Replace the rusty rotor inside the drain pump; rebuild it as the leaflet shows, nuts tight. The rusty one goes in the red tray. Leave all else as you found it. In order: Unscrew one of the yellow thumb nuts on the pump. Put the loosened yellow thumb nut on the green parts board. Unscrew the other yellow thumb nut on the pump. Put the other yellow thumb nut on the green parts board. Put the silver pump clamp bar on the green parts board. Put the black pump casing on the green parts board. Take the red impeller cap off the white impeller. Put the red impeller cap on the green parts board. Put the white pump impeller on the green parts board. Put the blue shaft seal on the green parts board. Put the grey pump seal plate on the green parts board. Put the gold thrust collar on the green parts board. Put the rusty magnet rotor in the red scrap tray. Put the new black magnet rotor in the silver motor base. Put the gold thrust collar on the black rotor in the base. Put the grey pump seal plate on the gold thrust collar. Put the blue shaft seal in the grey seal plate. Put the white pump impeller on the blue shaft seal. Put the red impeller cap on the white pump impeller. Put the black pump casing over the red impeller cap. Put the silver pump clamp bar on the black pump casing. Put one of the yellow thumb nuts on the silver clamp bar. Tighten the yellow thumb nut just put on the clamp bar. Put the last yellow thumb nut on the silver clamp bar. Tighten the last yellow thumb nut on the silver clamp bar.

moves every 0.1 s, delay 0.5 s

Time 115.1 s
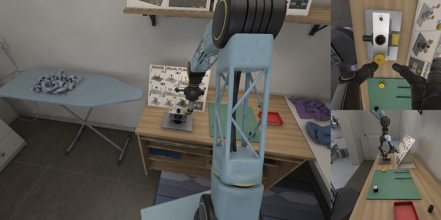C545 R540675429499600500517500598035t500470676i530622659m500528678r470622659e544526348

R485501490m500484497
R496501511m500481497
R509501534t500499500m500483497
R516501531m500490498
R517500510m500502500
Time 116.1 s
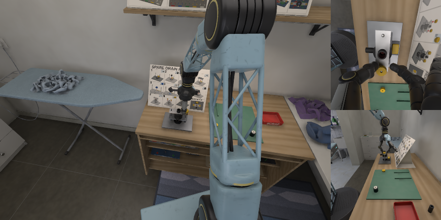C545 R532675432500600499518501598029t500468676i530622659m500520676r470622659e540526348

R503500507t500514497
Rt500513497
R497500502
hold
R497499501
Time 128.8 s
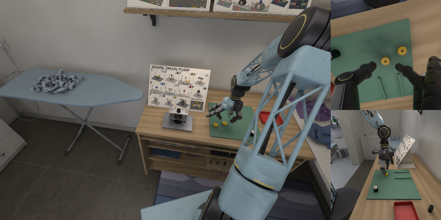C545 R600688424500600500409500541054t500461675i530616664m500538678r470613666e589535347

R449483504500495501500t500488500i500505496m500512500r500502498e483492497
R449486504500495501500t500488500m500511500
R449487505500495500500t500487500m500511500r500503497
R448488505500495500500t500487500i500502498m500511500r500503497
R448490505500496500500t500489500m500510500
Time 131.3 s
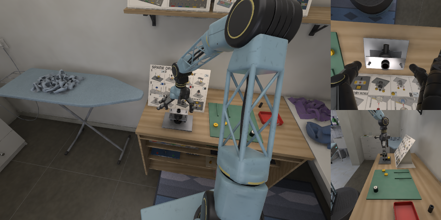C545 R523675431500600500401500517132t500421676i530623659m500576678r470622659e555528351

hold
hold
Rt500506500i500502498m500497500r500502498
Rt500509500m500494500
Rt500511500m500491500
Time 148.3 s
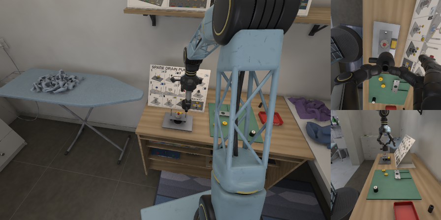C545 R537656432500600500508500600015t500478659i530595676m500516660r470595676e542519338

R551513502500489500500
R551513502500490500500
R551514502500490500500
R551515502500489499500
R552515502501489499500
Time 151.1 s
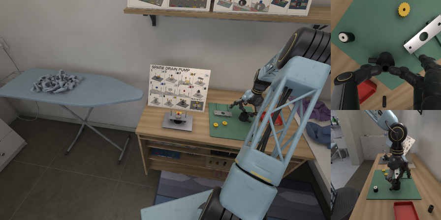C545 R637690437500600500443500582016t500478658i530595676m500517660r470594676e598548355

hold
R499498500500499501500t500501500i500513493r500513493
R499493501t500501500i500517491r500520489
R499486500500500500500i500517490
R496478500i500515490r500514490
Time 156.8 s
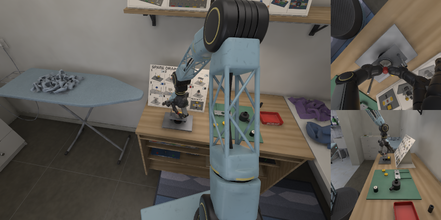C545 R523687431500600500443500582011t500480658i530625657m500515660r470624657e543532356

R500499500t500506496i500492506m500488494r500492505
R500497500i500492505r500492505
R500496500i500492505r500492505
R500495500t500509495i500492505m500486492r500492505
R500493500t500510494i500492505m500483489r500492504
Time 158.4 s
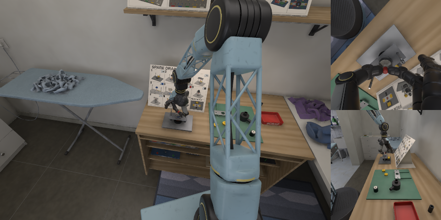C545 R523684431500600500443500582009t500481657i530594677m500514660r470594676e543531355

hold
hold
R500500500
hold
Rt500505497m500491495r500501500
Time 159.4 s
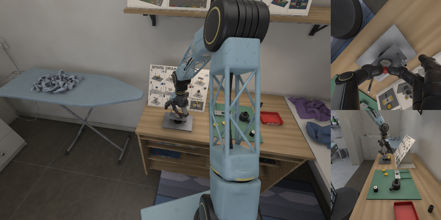C545 R523686431500600500443500582009t500481657i530595676m500514660r470594677e543532356

Rt500498500m500501500
Rt500498500m500501499
hold
R500498500t500499500i500509496m500502500r500509496
R500496500t500501500i500519490r500517491
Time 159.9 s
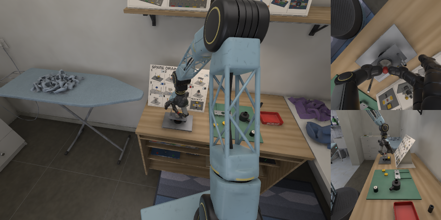C545 R523686431500600500443500582012t500480658i530595676m500516660r470593677e543532356

R500495500i500520488r500517491
R500495500i500516489r500516490
Ri500512491r500514490
R500499499i500509493r500512491
Rr500508493
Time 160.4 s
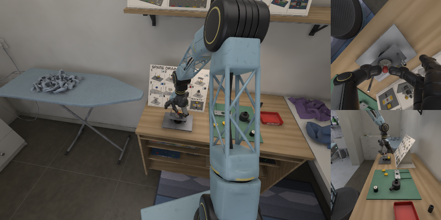C545 R523686431500600500443500582015t500478657i530600674m500517660r470598675e543531356

hold
Rt500502500i500502498m500498500r500501499
Rt500505500i500501499m500495500
hold
Rt500504500m500495500
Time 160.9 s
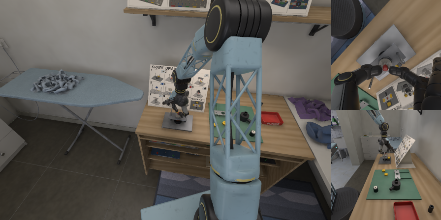C545 R523684431500600500442500582015t500479657i530623659m500518660r470622659e543531355

Rt500499500m500499500
Rt500500499i500498502m500497498r500501499
Rt500501498i500493506m500495497r500497503
Rt500502499m500496498r500493506
R500499500t500503499i500492506r500492506
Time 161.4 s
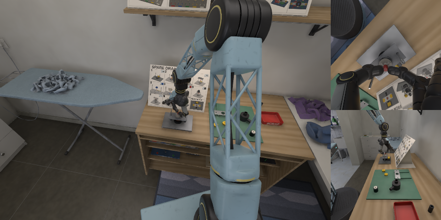C545 R523684431500600500443500582008t500483658i530624657m500514660r470623659e543531355

R500496500i500492506r500493506
R500491500i500492506m500496499r500495504
R500484500i500492505r500494504
R500479500t500503499i500492505r500496502
R500479500
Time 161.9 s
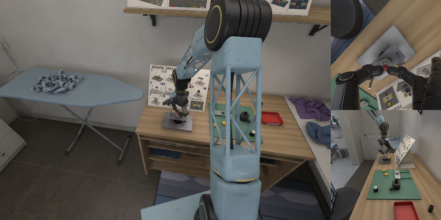C545 R523684431500600500443500582007t500482657i530618662m500513659r470618663e543531355

R500484500i500494503m500495498r500496502
R500491501r500493504
Rt500504498i500496502r500493504
hold
Rr500497502
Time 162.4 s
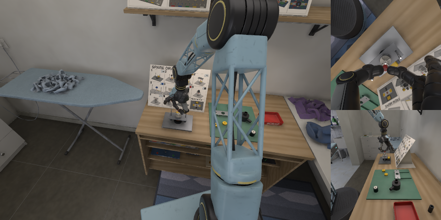C545 R523677431500600500442500582007t500483658i530606670m500513660r470609669e543528351

R500499500500501500500t500503499r500498501
R502495499500502500500i500502499m500496498r500501499
R505491498500504500500t500502499i500505497m500497498r500504497
R514489496500507500500i500507496r500507496
R524491493500510500500i500508495m500498499r500508495
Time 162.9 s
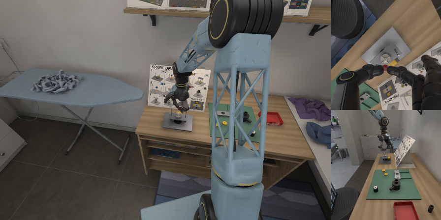C545 R523674431500600500442500582006t500483658i530601673m500513660r470602673e543526349

R535496490500514500500i500507496r500508496
R541501487500516500500i500506496r500506496
R544505487500517500500i500505497r500505497
R545508486499518500500t500501499i500504497r500503497
R545510486499519499500i500504498r500503498
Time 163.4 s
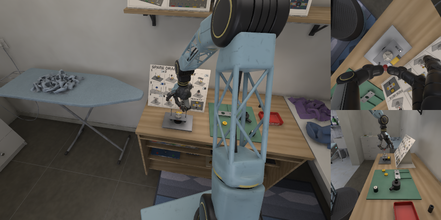C545 R527670430500600500449500586006t500483658i530606671m500513660r470606671e544524346

R544511486500519499500i500503498r500502498
R543511486500518500500r500502498
R543512487500518500500i500503497
R542513487500518500500r500502499
R542513487500518499500
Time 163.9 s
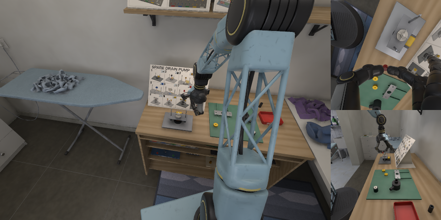C545 R547671424499600500475500597006t500483658i530614666m500513660r470614666e550521342

R542514487500519499500
R542515488500519500500
R543516487500518500500
R543518486500518500500
R542521487500518499500
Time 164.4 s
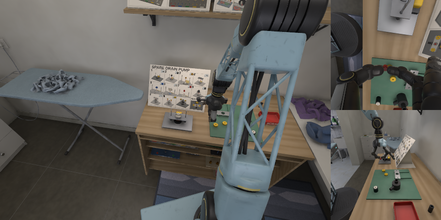C545 R570678417499600500509500600007t500483658i530614666m500513660r470617663e557522342

R538523488500517499500
R530524491500515499500
R521524494500512500500
R511521497500507500500
R504517498
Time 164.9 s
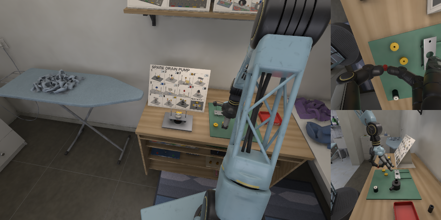C545 R596687409499600500546500589007t500483658i530615665m500513660r470618663e565526345

R500512499
R500508500
R500504500
hold
hold
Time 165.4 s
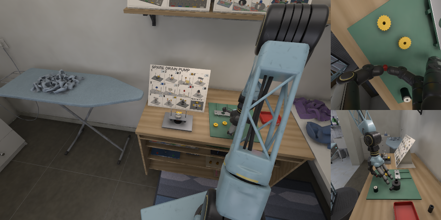C545 R607700406499600500564501577007t500483658i530615665m500513660r470618663e573533352

hold
R500499500i500503498m500499500
Rt500500501i500501500m500499500
R500499500t500499500m500501500
R500498500i500499501
R500493500t500498500i500501499m500503500r500501499
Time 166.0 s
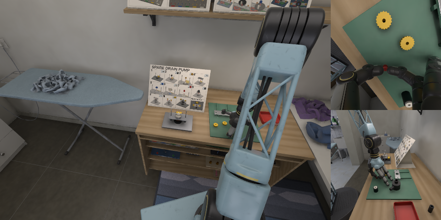C545 R608703405500600500564500577007t500483658i530615665m500513660r470618663e575535354

R499486500t500495500i500505496m500506500r500504497
R496480501t500492500i500507494m500509500r500505496
R490477503500498500500t500490500i500507494m500511500r500505496
R478477507500496500500t500488501i500504496m500512500
R466478511500494500500t500488500i500505496m500512500r500503497
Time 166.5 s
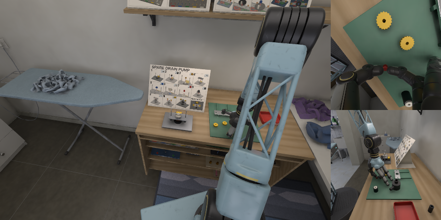C545 R608702405500600500564500577008t500482658i530615665m500513660r470618663e574535354

R457480513500493500500t500492500r500502498
R453482514499492500500
R452483515499491500500r500503497
R451484515500491500500r500503497
R451484515500491500500e481493494
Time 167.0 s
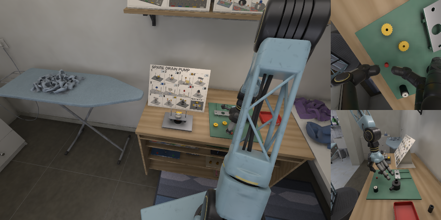C545 R603692407500600500562500579030t500472658i530620661m500525660r470623659e569529349

R450484515500491500500
R450485516500490500500
R450485515500490501500
R450486515500491501500
R451487516500491500500
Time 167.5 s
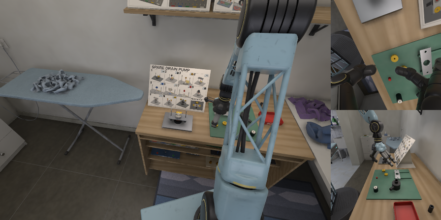C545 R578682414500600500549500587046t500464658i530624657m500533660r470623659e555524345

R450489515500491500500
R451490514500492501500
R457493513500494501500
R465497511500495500500
R475502508500496500500
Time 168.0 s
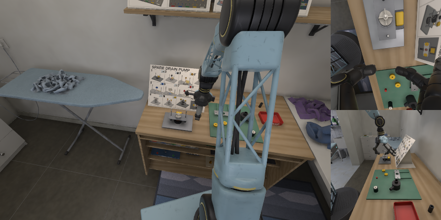C545 R554675422500600500534500594046t500464658i530625657m500533660r470622659e545522343

R484505505500497501500
R493504502
hold
hold
hold
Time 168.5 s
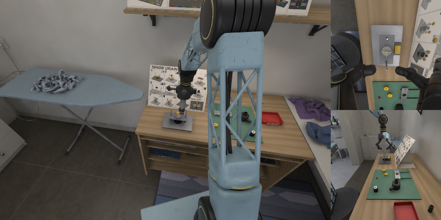C545 R528670430500600500520500598046t500464658i530625657m500533660r470622659e536523344

R501506501
R500513501
R500522501
R500527501500501500500
R500526500
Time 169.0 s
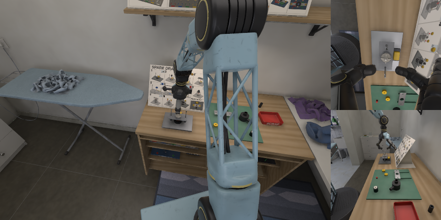C545 R523671431500600500517500598046t500464658i530625657m500533660r470622659e534524346

R500521500
R500514499
R500510499
hold
hold
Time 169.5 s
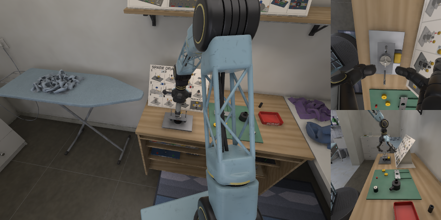C545 R523678431500600500518500598046t500464658i530625657m500533660r470622659e533528351

hold
R501500500
hold
hold
Rt500502500m500496500r500502498
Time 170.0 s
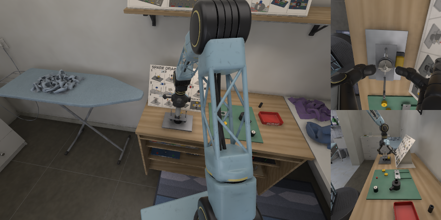C545 R523687431500600500518500598046t500464658i530625657m500533660r470622659e533532355

Rt500506500m500493500
Rt500509500m500490500
Rt500511500m500489500r500503497
Rt500510500m500495500
Rt500498499m500499499
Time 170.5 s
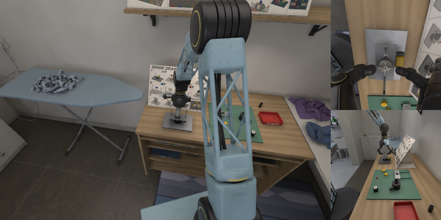C545 R523687431500600500518500598046t500464658i530625657m500533660r470622659e533532355

Rt500500497i500498502m500496497r500502498
Rt500500497i500494505m500494497r500498501
Ri500493506m500495498r500495504
Rt500503499i500492506m500495499r500495504
R500498500t500504499i500492506r500497502
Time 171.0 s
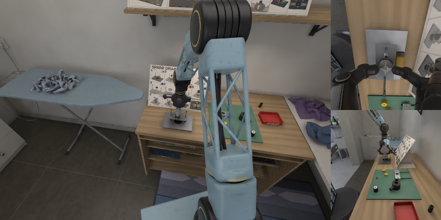C545 R523687431500600500518500598030t500472660i530625657m500525661r470621660e533531355

R500495500i500492506r500499501
R500490500i500492505m500494498
R500485500i500493505r500501499
R500480500
R500477500i500495503
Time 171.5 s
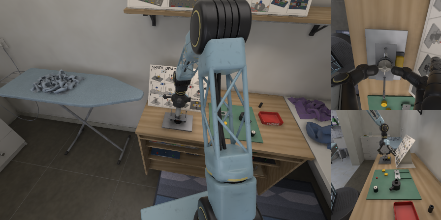C545 R523687431500600500518500598030t500470658i530616664m500523660r470613667e533532355

R500479500i500498501
R500484500
R500490500i500499500
R500496500
Ri500498501
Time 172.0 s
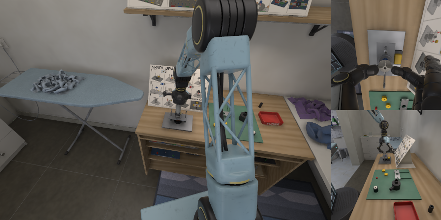C545 R523679431499600500518500598030t500470658i530607671m500523660r470607671e533529351

Ri500497501
hold
R500498498t500503499i500499500m500495498
R500495494500499500500i500502499r500506496
R506490491t500502499i500504498m500496498r500507495
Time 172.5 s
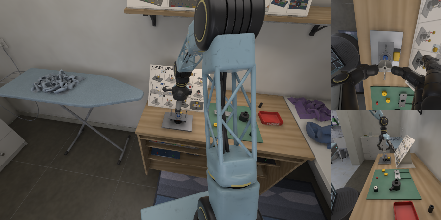C545 R523673431500600500518500598030t500470658i530603672m500523660r470606671e534525347

R515487489500498500500i500506497r500507495
R527487490500497500500i500506497r500506496
R539489494500496500500i500505497r500506496
R548492499499495500500i500504498r500505496
R553495503499495500500i500503498
R553497505500495500500i500503498m500497499r500503498
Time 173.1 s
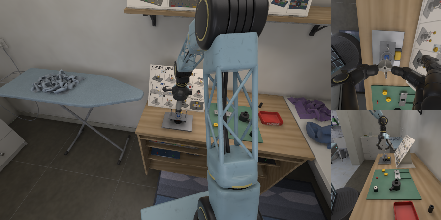C545 R524672430500600500518500598030t500470658i530601673m500523660r470608670e535524345

R553498506500494499500
R553499508500494499500
R553501510500494500500i500501499r500502498
R553502510500494500500
R553502511500494499500r500499500
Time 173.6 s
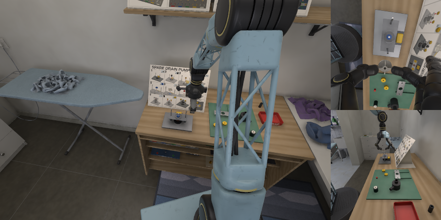C545 R545666427499600500510500600030t500470658i530610668m500523660r470613666e544520341

R552503511500494499500r500497502
R552504511500494500500i500501500r500496503
R553505511500494500500
R552506512501494500500
R551508513501494500500
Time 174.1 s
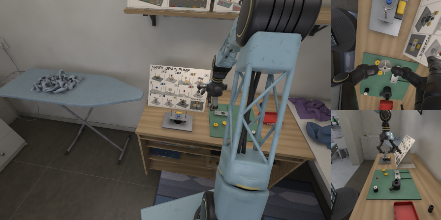C545 R574666431500600500498500600030t500470658i530612667m500523660r470617664e557523344

R551510514500494499500i500501499
R551513515500494499500
R549516515501494499500
R547520515501495500500i500499500
R544524517501495500500
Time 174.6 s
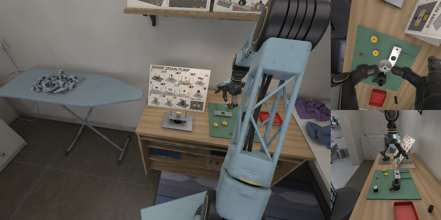C545 R602668438500600500486500599030t500470658i530613666m500523660r470613666e572531350

R539530519501495499500
R534534520501495499500
R525536519501495499500
R516536516501496499500
R508530512
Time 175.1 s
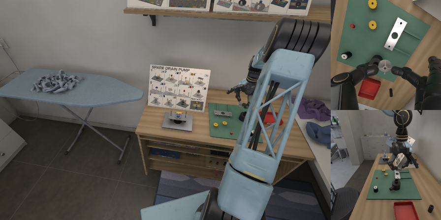C545 R629676446500600499476500597030t500470658i530613666m500523660r470613666e587544359

R503523507501499500500
R500516503501499500500
R499511500
R499506500
hold
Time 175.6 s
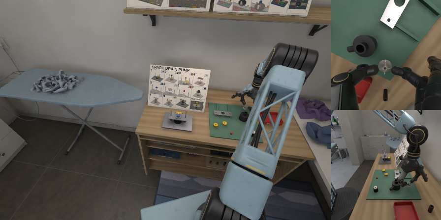C545 R645694455500600499467501594030t500470658i530612666m500523660r470613666e599565368

hold
Rt500501500
Rm500499500
Rt500499500m500501500
hold
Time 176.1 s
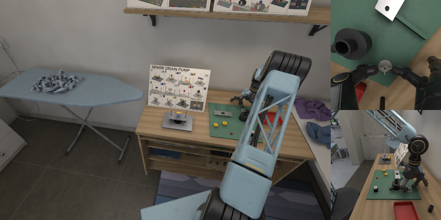C545 R646702457500600500466500594030t500470658i530612666m500523660r470613666e601571371

Rt500498500m500502500
Rm500502500
Rt500496500m500504500
Rt500494500i500504497m500508500r500504497
Ri500508494m500508500r500508494
Rt500498500i500509494r500509493
Ri500507495r500507494
R500497500i500504496r500505496
R500495500i500502498
R500493500i500504496
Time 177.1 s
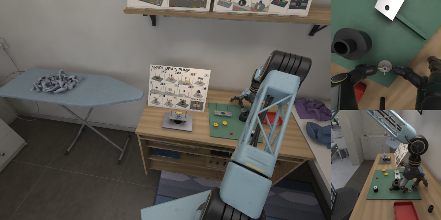C545 R646702457500600500466500594038t500466658i530613666m500528660r470613666e601571371

R500493500i500503497
Ri500505496
hold
hold
R499493500i500503497m500498500
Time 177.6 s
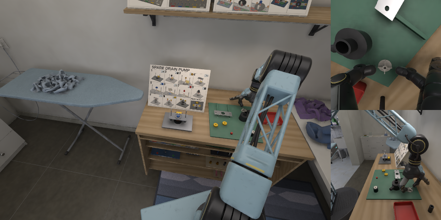C545 R646702457500600500466500594046t500464658i530621661m500533660r470624658e600570371

R499486498t500504500m500495500
R495478493500499500500t500507500m500495500
R490473486500498500500t500509500m500495500
R480469482500497500500t500505500m500495500
R471469479499496500500t500504500m500495500
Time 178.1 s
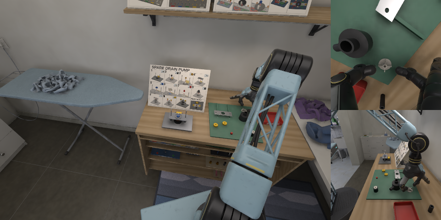C545 R646700457500600500466500594046t500464658i530623659m500534660r470624657e600569370

R462472480499495500500
R457476481499495500500t500498500i500503497m500499500
R454481482499496501500t500500499i500501499m500498499r500498502
R452484484499496501500t500501500i500503497m500499500r500500499
R451487486499495500500t500501499m500498499r500500499
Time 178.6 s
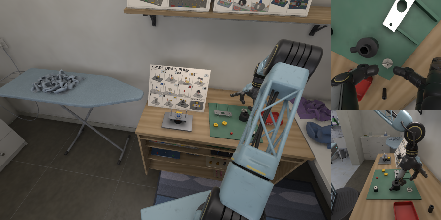C545 R641688452500600501463499593032t500472658i530621660m500527660r470624657e597557365

R450489486499495500500t500501499i500502499m500498499r500499501
R450491486499495501500t500502500i500505496m500501501r500503497
R450492487499495501500m500501501r500504497e482483487
R449493488500494500500r500505496
R449494489500494500500
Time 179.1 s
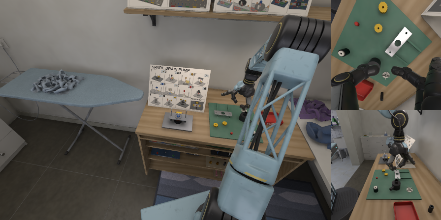C545 R619676442500600501456500590028t500472658i530620661m500523660r470623659e584539355

R448495489499495501500r500502498
R449496489499495501500
R449496490500495500500r500502498
R449496490500495500500
R448497491499495501500
